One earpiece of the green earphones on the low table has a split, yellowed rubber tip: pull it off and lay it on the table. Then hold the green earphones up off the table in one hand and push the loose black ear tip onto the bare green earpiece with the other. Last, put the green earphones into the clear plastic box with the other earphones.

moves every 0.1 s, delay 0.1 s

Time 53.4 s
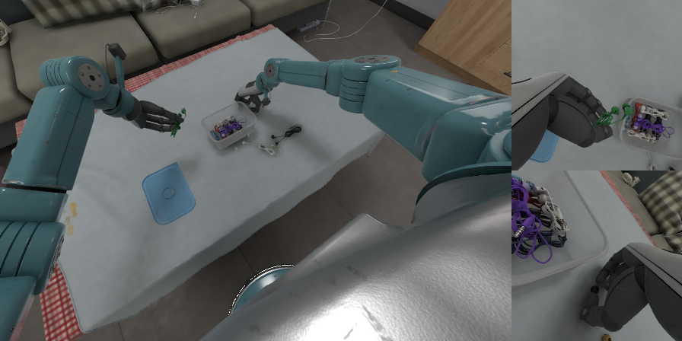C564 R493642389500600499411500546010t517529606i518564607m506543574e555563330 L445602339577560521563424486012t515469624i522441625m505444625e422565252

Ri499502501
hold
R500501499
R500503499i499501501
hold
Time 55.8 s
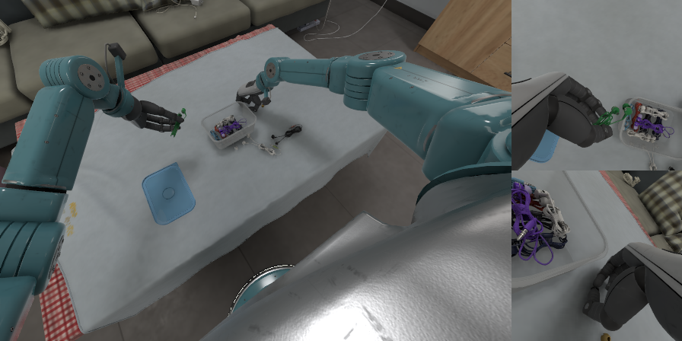C564 R494640389500600499411501546000t518535607i519556608m506543570e557562330 L445602339577560521563424486012t515469624i522441625m505444625e422565252

R500492500e505494502
R500495500e503496501
R500497500
hold
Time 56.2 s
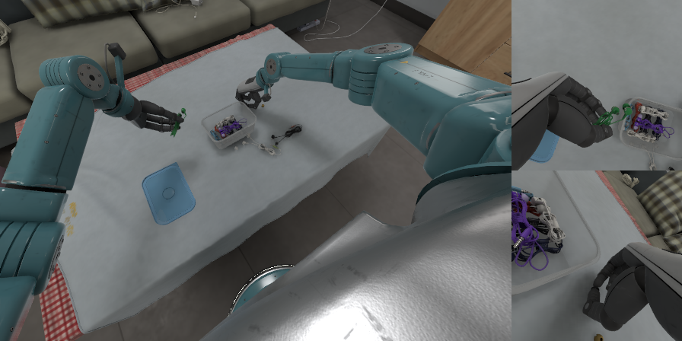C564 R494637389500600499411501546000t518535606i519556608m506543569e559560331 L445602339577560521563424486012t515469624i522441625m505444625e422565252

hold
hold
R500492500t500504498i501496498m500501499
R500483500m500501498
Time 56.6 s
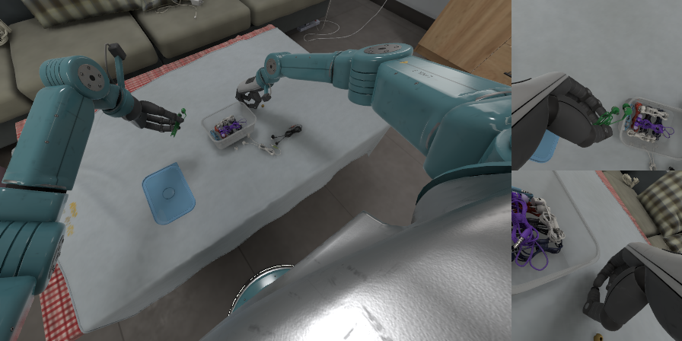C564 R494637389501600499411501546000t518535606i519556608m506543568e559560331 L445602339577560521563424486012t515469624i522441625m505444625e422565252

R498472498501501501500m500500497
R494465493501502502500m500500498
R486465485501504505500m500500498
R479469476501506507500
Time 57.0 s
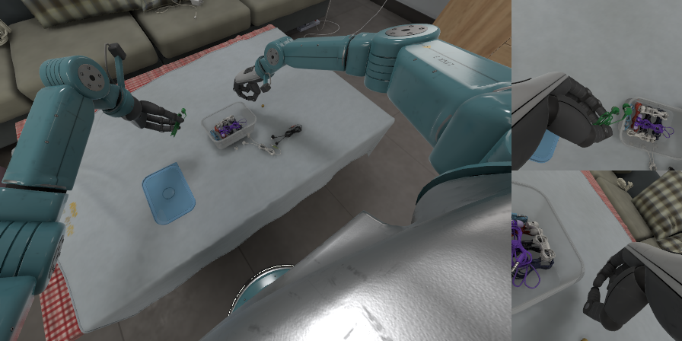C564 R492625387498600501412498548000t518535606i519556608m506544566e565553333 L445602339577560521563424486012t515469624i522441625m505444625e422565252

R474474469501507509500
R472476466501508510500
R471478466502509510500
R472478468502509510500e502507498
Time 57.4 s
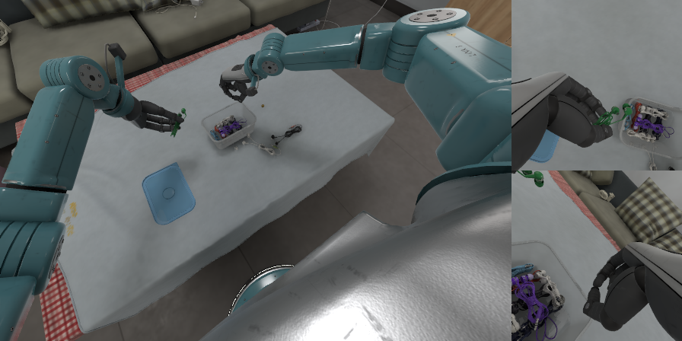C564 R480614374486599504419486557000t518535606i519556608m506544565e571548333 L445602339577560521563424486012t515469624i522441625m505444625e422565252

R471478468502509510500e498510498
R471478467502509510500
R471478467502509510500
R472478468502509510500
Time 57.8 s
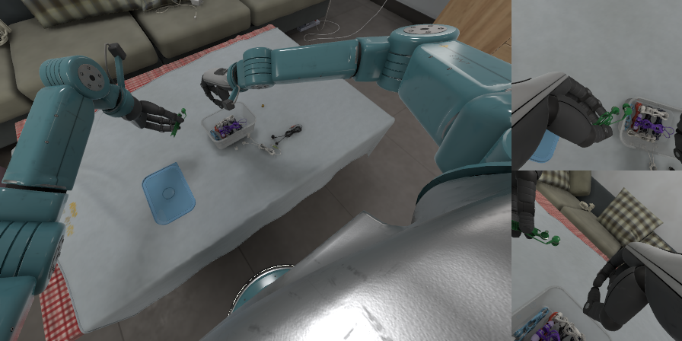C564 R468604360473596510430473566000t518535606i519556608m506544565e571552332 L445602339577560521563424486012t515469624i522441625m505444625e422565252

R472480469502508510500
R473482471502507509500e477514497 Lm500503499
R478490479502506507500e479511497
R484500487501504504500
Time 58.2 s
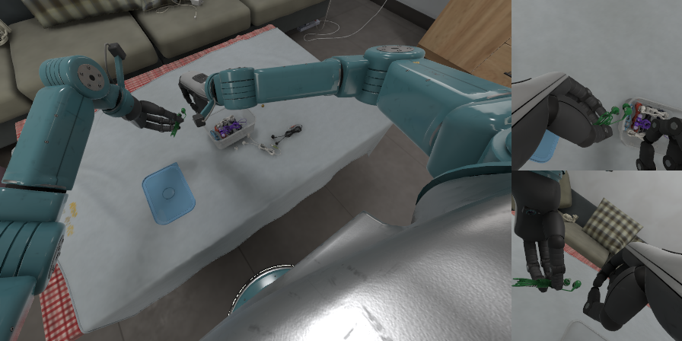C564 R455595348461591517443462573000t518535606i519556608m506544565e563560331 L445602339577560521563424486012t515469624i522440625m505444625e422565252

R490507495
R495508500
R498507501
R499504501
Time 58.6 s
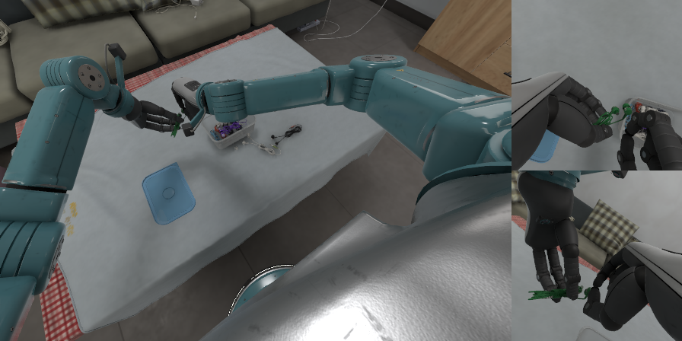C564 R452598346460590518445461574000t518535606i519556608m506544565e558563330 L445602339577560521563424486012t515469624i522440625m505444625e422565252

hold
hold
hold
R499500501501497499500
R497500501503493497500
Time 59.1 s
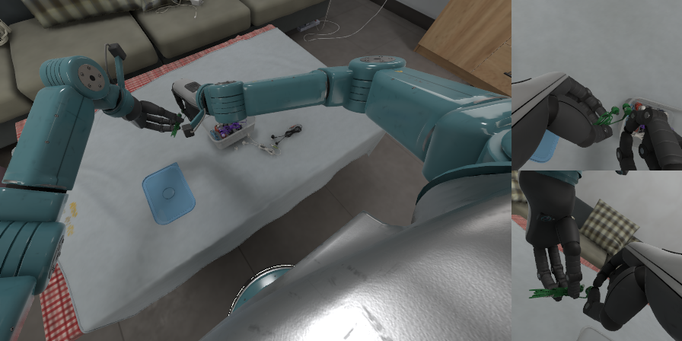C564 R451598346460590518445461573000t518535606i519556608m506544565e557563330 L445602339577560521563424486012t515469624i522440625m505444625e422565252

R496501500504489494500
R495501500504486493500
R495500500505485493500
R494500500505484492500
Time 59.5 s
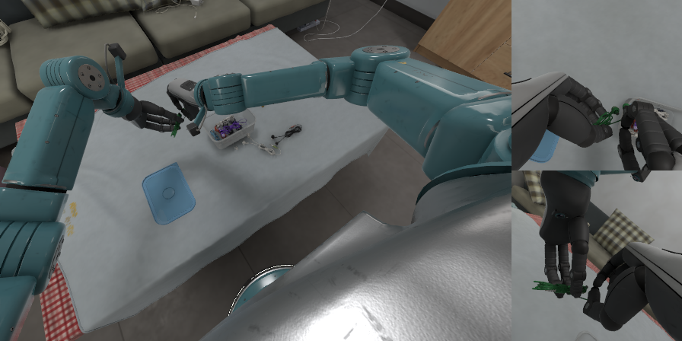C564 R450599346465592517430462560000t518535606i519556608m506544565e557560331 L445602339577560521563424486012t515469624i522440625m505444625e422565252

R494501499505483491500e493478508
R494500500505484492500
R495501500504487494500
R496502500503490495500
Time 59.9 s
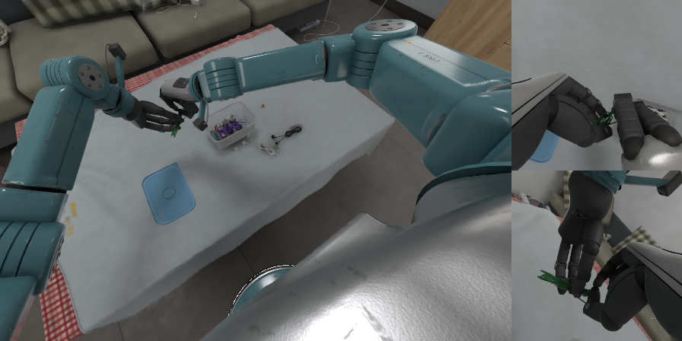C564 R447599346472594517414467539000t518535606i519556608m506544565e555552334 L445602339577560521563424486012t515469624i522440625m505444625e422565252

R497503500
R498503500
R500502500500500500500
R500501500
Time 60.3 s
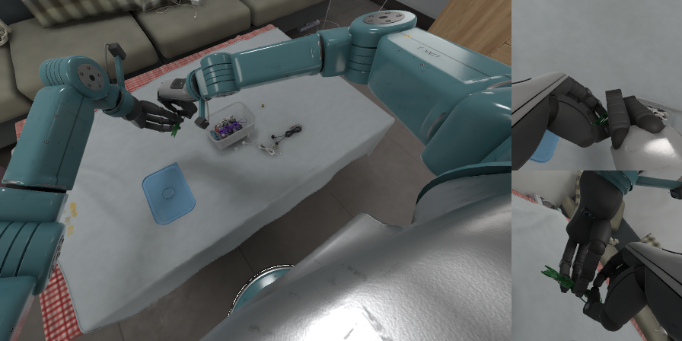C564 R446600346474595517411470533000t518535606i519556608m506544565e553549334 L445602339577560521563424486012t515469624i522440625m505444625e422565252

hold
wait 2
Rt501503499
R500501500
R499502500
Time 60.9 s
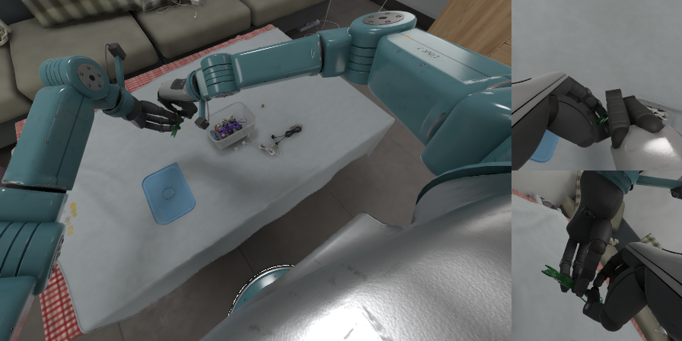C564 R447600346474595517411470533001t518534607i519556608m506544565e553549334 L445602339577560521563424486012t515469624i522440625m505444625e422565252

R499503500
R499503501
R498502501
R498502500
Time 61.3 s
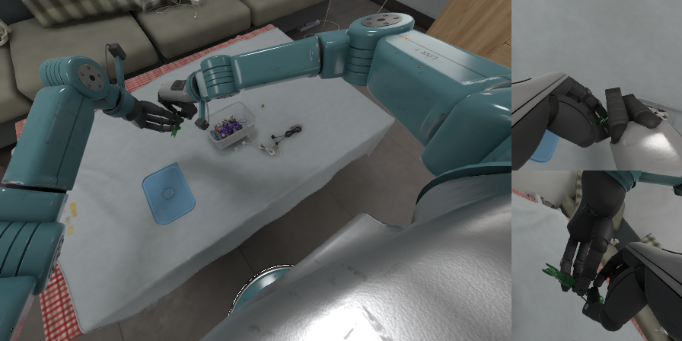C564 R446601346474595517411470533001t518534607i519556608m506544565e552550334 L445602339577560521563424486012t516469624i522440625m505444625e422565252

R498502500
R499503500
hold
R499502500
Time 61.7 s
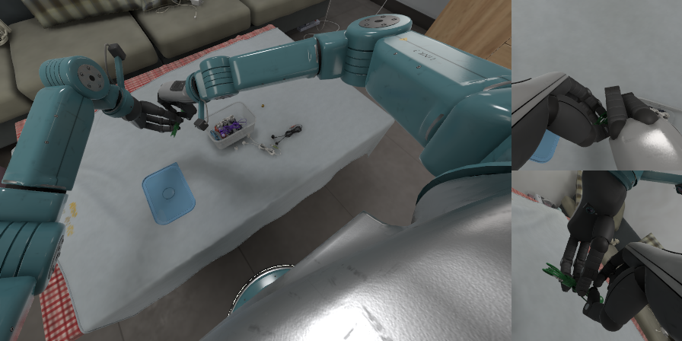C564 R446602346474595517411470533001t517534607i519556608m506544565e552550334 L445603339577560521563424486012t516469624i521440625m505444625e422565252

hold
hold
hold
R499502500t501506498i501495497m500501499
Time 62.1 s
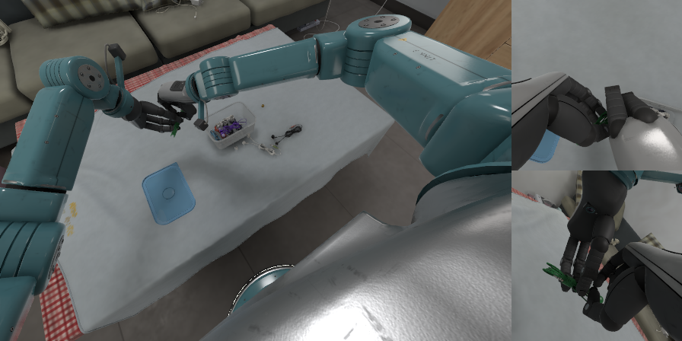C564 R445602347474595517411470533001t517534607i519556608m506544565e552550334 L445603339577560521563424486012t516469624i521439625m505444625e422565252

R499503500500500501500i501494497
R501503499500499505500 Lt501483495m500504498
R502503499500499509500m500500499
R503503500500498513500
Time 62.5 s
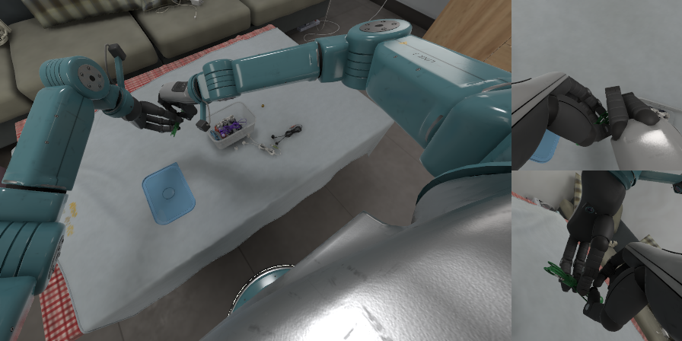C564 R445602347469594517412465532001t517534607i519556608m506545564e553552334 L445603339577560521563424486012t517468624i521439625m505444625e422565252

R503502500500498515500i501494496
R503502500500498512500
R502502499500499507500
hold
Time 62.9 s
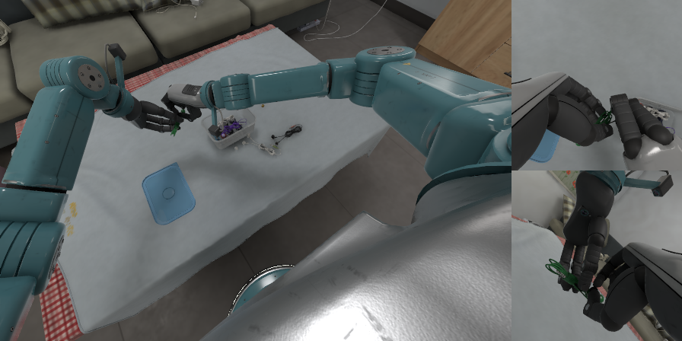C564 R446602347453587516418451530001t517534607i519556608m506545563e560560331 L445602339577560521563424486012t517468625i521439625m505444625e422565252

R500501499501500502500
hold
Lt499483495
Rt501505498i500496498
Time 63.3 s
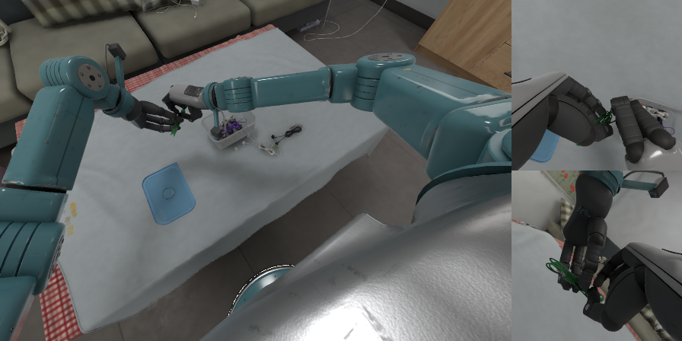C564 R446602347451586516420448530001t517534607i519556608m506545563e561563330 L445602339577560521563424486012t517469625i521439625m505444625e422565252

Rt500502499i500499499
Rt500499500i500501500
Rt500498500i500501500
Rt500497501i500502500
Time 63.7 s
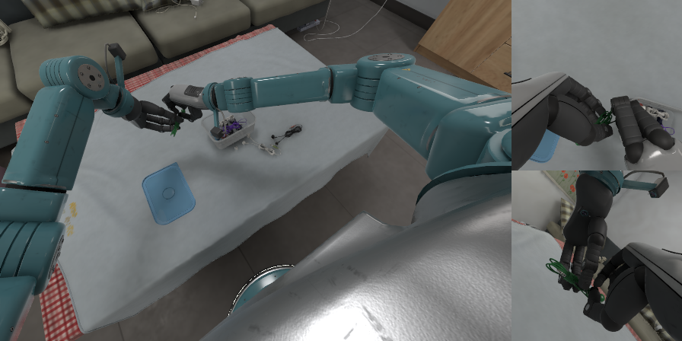C564 R446603346451586516420448530001t517534606i519557608m506545563e561563330 L445602339577560521563424486012t516469625i521439625m505444625e422565252

Rt500496501i500503500
Rt500493502i499507500m500500502
Rt500489501i499511500m500499505
Rt501488502i499509500m500500506
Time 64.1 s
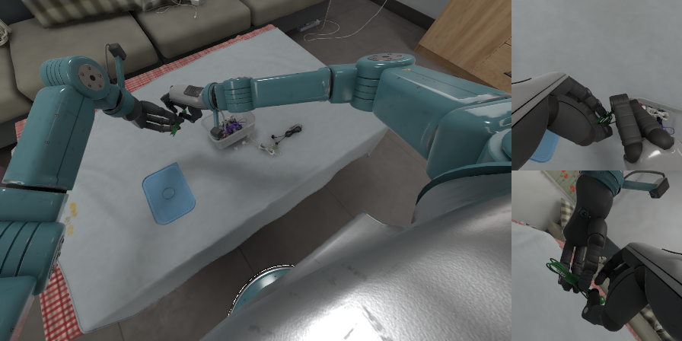C564 R446602346451586516420448529008t516530606i518562608m506545564e561563330 L445602339577560521563424486012t515469625i521440625m505444625e422565252

Rt501489501i499505500m500500506
R500500500t501493500m500500505
R501498500500500500500t500499500m500499505
R502495500t500505500
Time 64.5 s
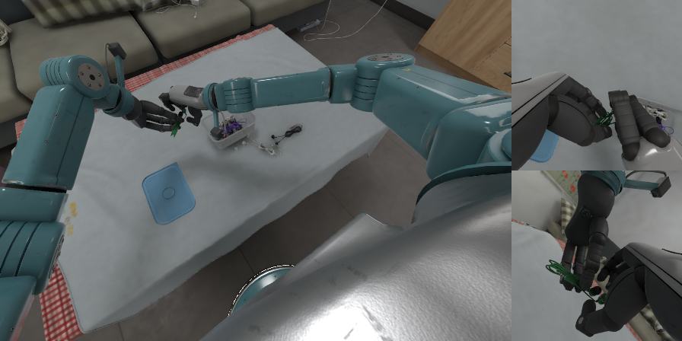C564 R446603346451586516420448530023t517518607i517569608m506544572e561563330 L445602339577560521563424486012t514469625i522441625m505444625e422565252

R505492499t500506500
R507489498 Lt502482494
R507488498501498502500 L500500499500500498500
R507488498503496504500 L500500499500499494500
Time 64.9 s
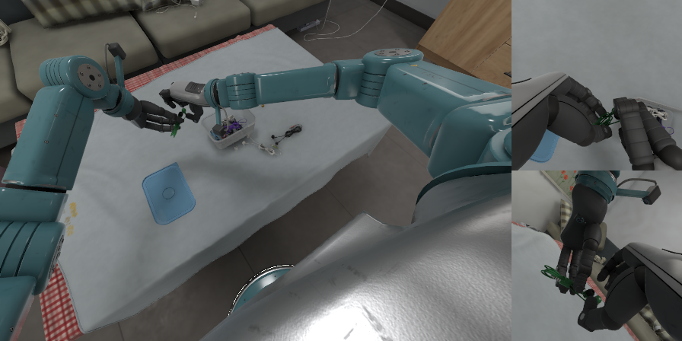C564 R448599346451585516420448529017t517524607i517569608m506543574e563561330 L445602339577560521563424486012t514469625i522441625m505444625e422565252

R507491498505492508500 L501500498500497488500
R507493498506489511500 L502499498501496483500
R507495499506488512500 L501498498501496480500
R507497499505487512500 L502498497501496478500t503481494
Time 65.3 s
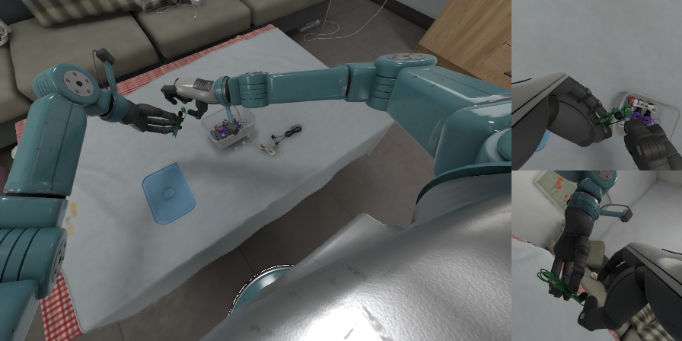C564 R451595345438577515424437515017t517524607i517569608m506543574e569562329 L446601338586544525548413488012t514469625i522441625m505444625e422567250

R508498501504486513500 L502498497500496478500
R507499502503486514500 L503498497500496479500
R506500502501486513500 L503498497501496480500
R504500501500486513500 L503499497501496480500
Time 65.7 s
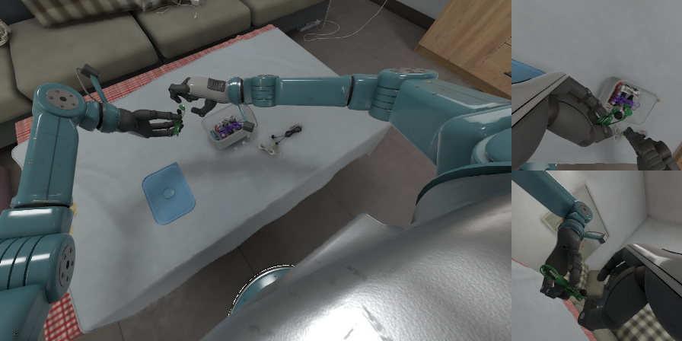C564 R453593345423563505437423497017t517524607i517569608m506543574e573567326 L448599337594515531519402489012t514469625i522441625m505444625e422571248

R503500502499486513500 L504498497501496480500
R502501502498486512500 L504497497500496480500
R500500502496486513500 L504498497500496479500
R498500501495486513500 L504498498501496479500
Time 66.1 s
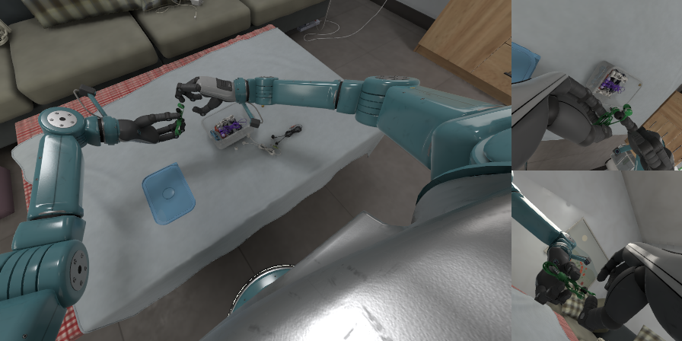C564 R454593345413548487453412487017t517524607i517569608m506543574e567570325 L449597336592486537490401489012t514469625i522441625m505444625e424576246

R495501499496489510500 L504498498501497483500
R493502497497493506500 L503498498500498488500
R490504496 L501499499500499494500
R488505496 L500500500500499498500
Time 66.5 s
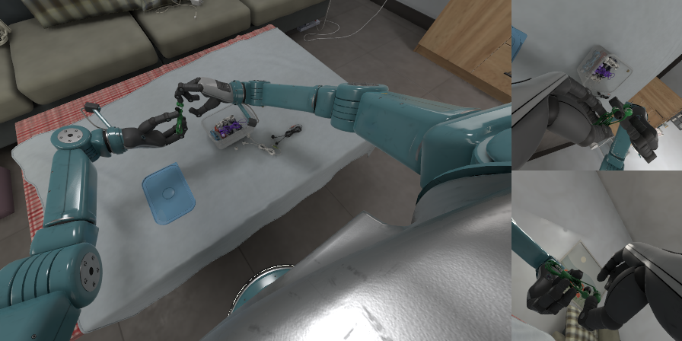C564 R452593344411535472467406487017t517524607i517569608m506543574e554573324 L450595336585466540468406487012t514469625i522441625m505444625e427579244

R491503497500500500500 L500500500t504481494m500503499
L500500500500500500500
R499501500
hold
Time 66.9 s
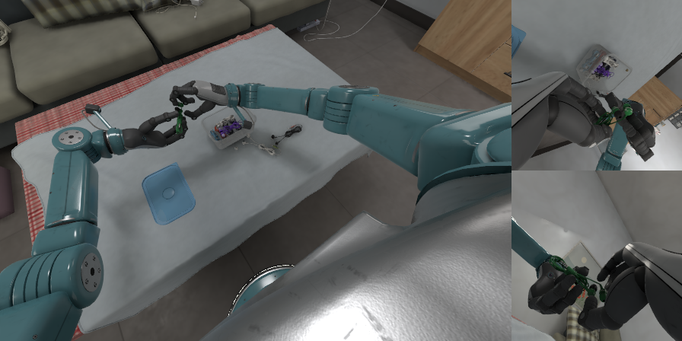C564 R449594343411535472467406487017t517524607i517569608m506543574e550574323 L450595336584465541468406487012t515469625i522441625m504444625e427580244

R500500500
hold
R500500500
R497501499
R494502498
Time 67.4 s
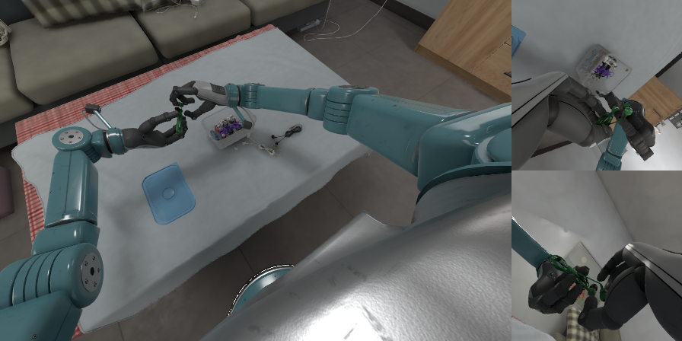C564 R449594343411535472467406487017t517524607i517569608m506543574e550574323 L450595336584465541468406487012t515470625i522441625m504444625e427579244

R495502498
R497501499
Lt503484495i499512495m500502499
Lt503487496i499510496
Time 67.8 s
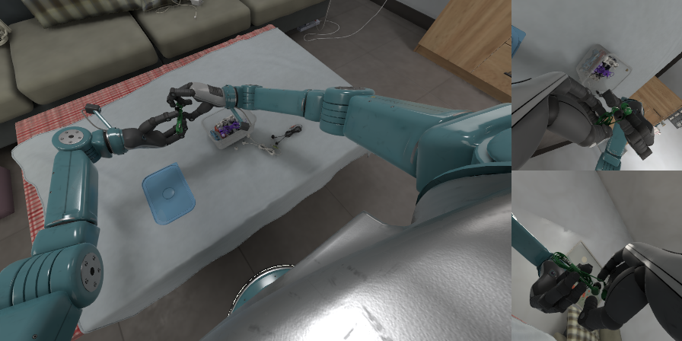C564 R447595342411535472467406487017t517524607i517569608m506543574e548574323 L450595336584465541468406487012t515470625i522441625m504444625e427579244

hold
hold
Lt502486496
Ri501497500
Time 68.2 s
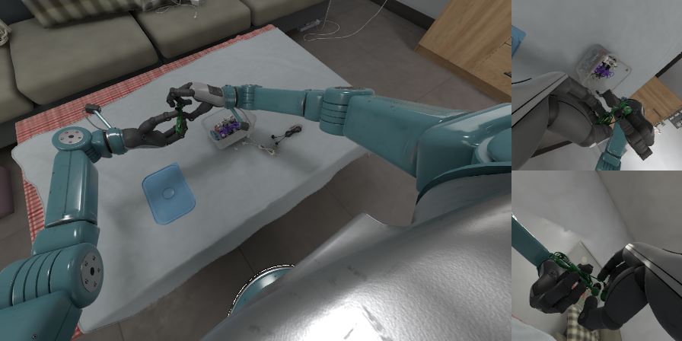C564 R447595342411535472467406487017t517524607i517569608m506543574e548574323 L450595336584465541468406487013t516470625i521440625m504444625e427579244

Rt500503500i501495500
hold
Rt500504500i500495500
Ri500495500
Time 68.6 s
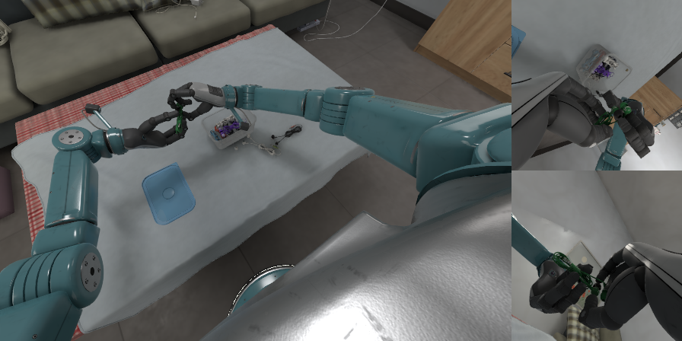C564 R447595342411535472467406487012t517527607i518564608m506543574e548574323 L450595336584465541468406487013t516470625i521440625m504444625e427579244

Rt500503500i500495500
Ri500500499
Rt500500499i500498499
Rt500502498i501496498m500500497
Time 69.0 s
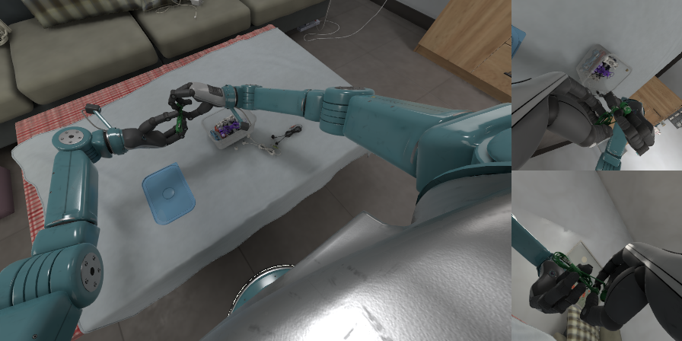C564 R447595342411535472467406487009t517529607i518562608m506543574e548574323 L450595336584465541468406487013t516470625i521440625m504444625e427579244

Rt500505497i501494497
Rm500500497
Rt501506498i501493498m500500497
Rm500500497
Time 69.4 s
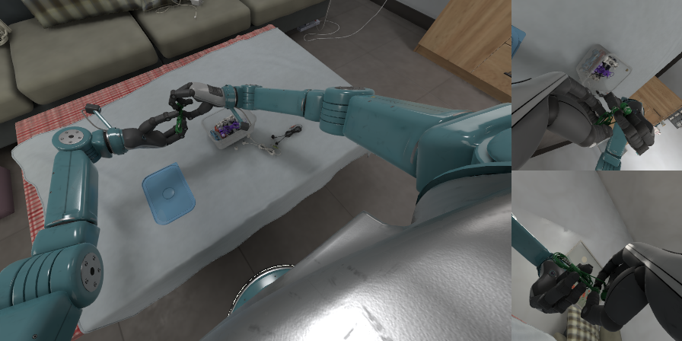C564 R447595342411535472467406487006t517531606i518560607m506544571e548574323 L450595336585465541468406487013t516470625i521440625m504444625e427579244

Rm500500497
Rm500500497
Ri501493497m500500497
Rt500505498i501492497m500500497
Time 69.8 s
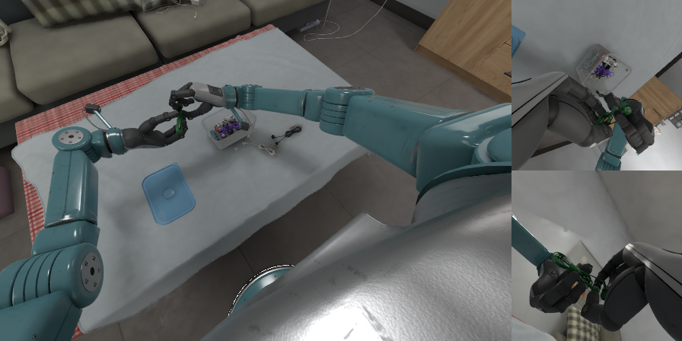C564 R447595342411535472467406487005t518532606i518560608m506544567e548574323 L450595336585465541468406487013t515470625i521440625m504444625e427579244

Rm500500497
Rm500501498
Rm500501498
Rm500501499
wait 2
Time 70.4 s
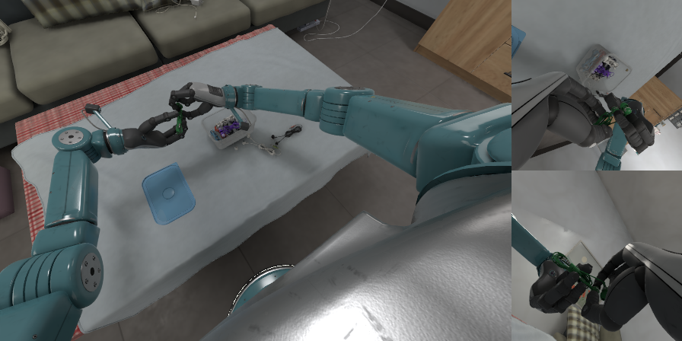C564 R447595342411535472467406487005t518532607i518559608m506545563e548574323 L450595336584465541468406487013t515470625i521440625m504444625e427579244

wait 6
Ri502492496
hold
hold
hold
hold
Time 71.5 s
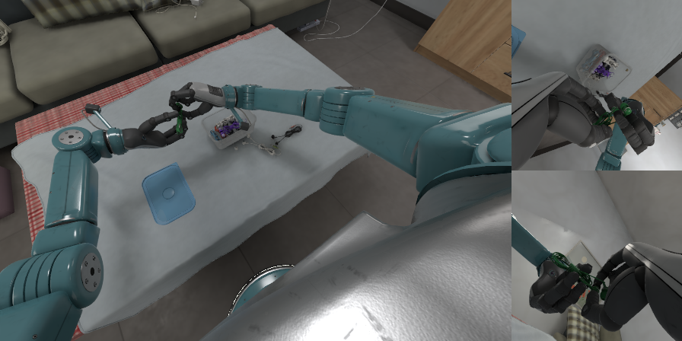C564 R447595342411535472467406487005t518532607i519559608m506545563e548574323 L450595336585465541468406487013t515470625i521440625m504444625e427579244

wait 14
Ri501492495
hold
hold
hold
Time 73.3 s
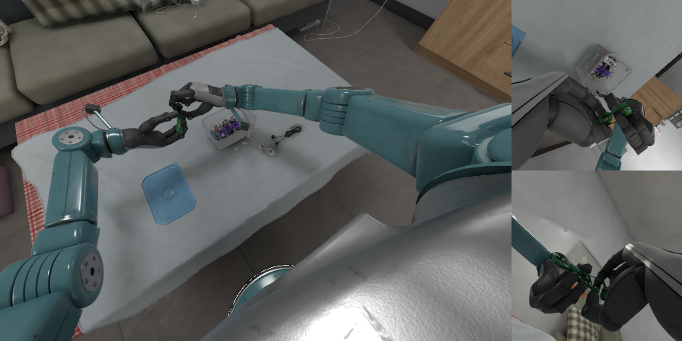C564 R447595342411535472467406487005t518532607i519559608m506545563e548574323 L450595336584465541468406487013t515470625i521440625m504444625e427579244

Rt501509496i502489494m500500501
Rt501513493i502485491
Ri502485491
Rt501514493i501484491m500500499
Lt505485495m500505498
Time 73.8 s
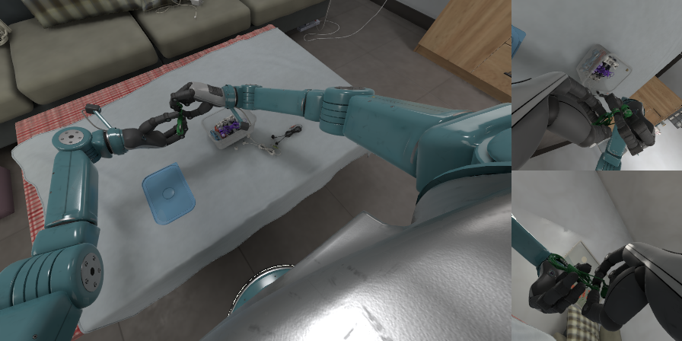C564 R447595342411535472467406487003t518533606i522557607m506545564e548574323 L450596336585465541468406487013t514469625i521440625m504443625e427579244

Lt505483495i499512496
hold
hold
Rt502513494
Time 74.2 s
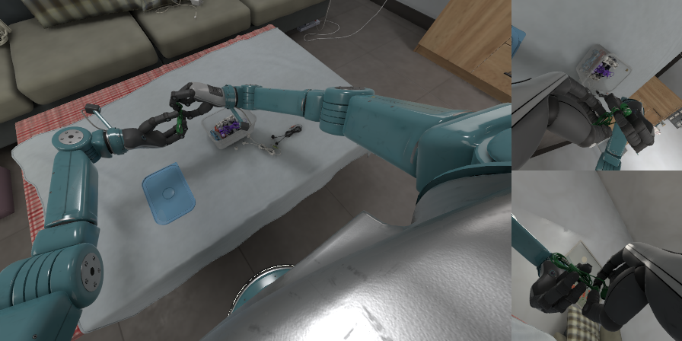C564 R447595342411535472467406487003t518533606i519558608m506545563e548574323 L450595336584465541468406487013t515469624i521440625m504444625e427579244

Rt501506497i501493496
Rt499500500i500499500
Rt500499500i500501500
Rt500498501i500502500
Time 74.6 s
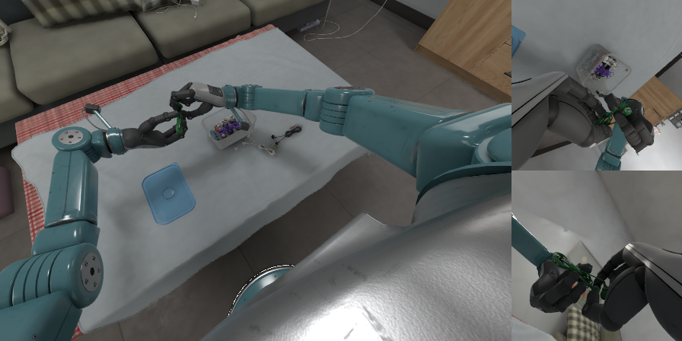C564 R447595342411535472467406487003t518533607i519558608m506545563e548574323 L450595336584465541468406487012t515470625i521440625m504444625e427579244

Rt500497501
Rt500496499i500503499
Rt499493499i499510499m500499505
Rt499491500i498511499m500498507
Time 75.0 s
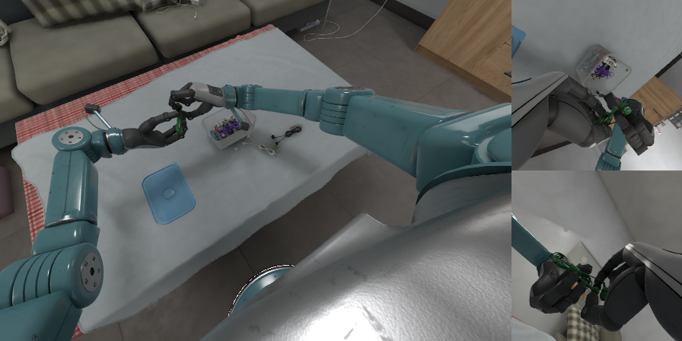C564 R447595342411535472467406487008t518529607i519561608m506545563e548574323 L450595336584465541468406487012t515469625i521440625m504444625e427579244

Rt500496500i499506500m500499509
Rt500501500i499500500m500500506
Rm500501504
Ri500499500
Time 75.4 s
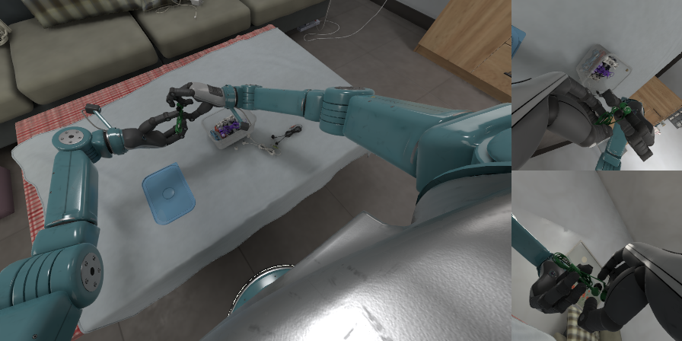C564 R447595342411535472467406487018t517523607i517570607m506543572e548574323 L450595336584465541468406487012t516469625i521440625m504444625e427579244

R501500501
R502499501m500500501
R505498502
R510496503
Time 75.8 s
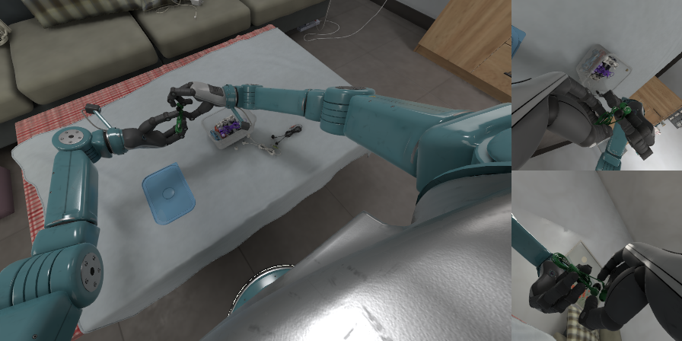C564 R447595343411535472467406487016t517525607i517569607m506544574e548574323 L450595336584465541468406487012t516469625i521440625m504444625e427579244

R512495504
R512495503
R508497502 Lt501483495
hold
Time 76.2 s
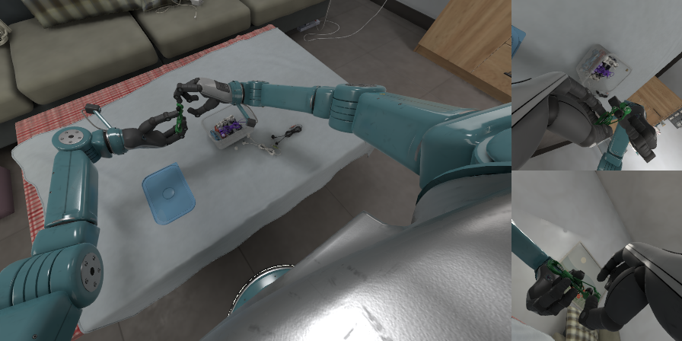C564 R452593344411535472467406487016t517525607i517569607m506544574e553573324 L450595336584465541468406487012t516469625i521440625m504444625e427579244

hold
hold
Rt501499501i500501503
R500500500t501493510i498509512
Rt502481517i497523517
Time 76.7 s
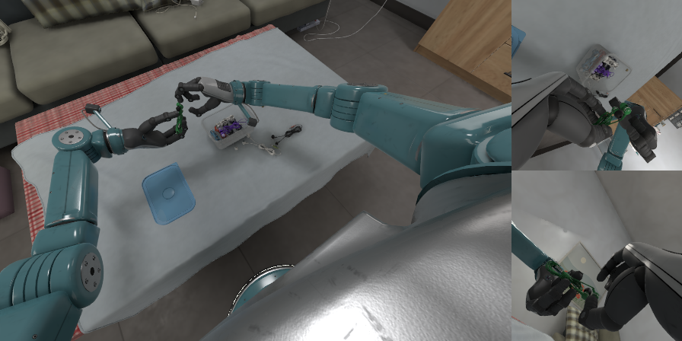C564 R452593344411535472467406487017t517524608i517570610m506544574e554573324 L450595336584465541468406487012t515469625i521440625m504444625e427579244

Rt499470515i499531512
Rt500471506i501524503
Rt497482499
Ri501504499
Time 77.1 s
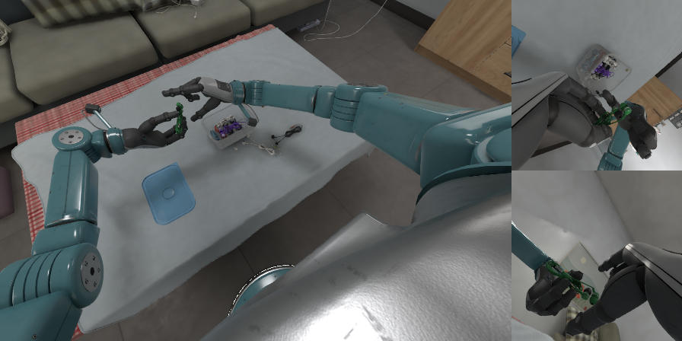C564 R452593344411535472467406487065t518493624i515603625m506544574e554573324 L450595336584465541468406487012t515469625i521440625m504444625e427579244

Rt498497499i500504499
hold
hold
R501500500499500499500t500509501i500496501 L499501499499500499500
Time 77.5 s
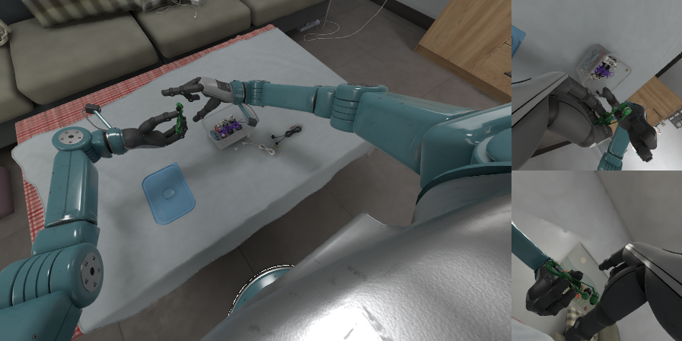C564 R452593344411535472467406487072t515488623i516605624m506544574e554573324 L450595336584465541468406487012t515469625i521440625m504444625e427579244

R502501499498500499500t500515502i500490502 L498502497498499498500
R503501497497501498500t500515501i500487501 L497503496497499497500
R504502494497502497500t500512500i500487500 L496505495496498497500
R504502490497505498500t500511500i500489500 L495505494495498496500
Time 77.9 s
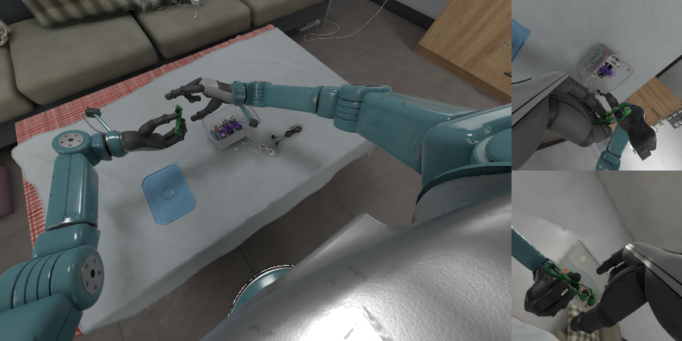C564 R453593343411537472465407490050t515503625i516593626m506544574e556573324 L449596335583464543465407490012t515469625i521440625m504444625e427580243

R504503486496507498500t500513500i500488500 L494505493494498496500
R503502485497508498500t500513500i500488500 L495505494494498496500
R502502485498508498500t500510500i500489500 L495505494495498496500
R501501485498508498500t500502500i500497500 L495505494496498496500
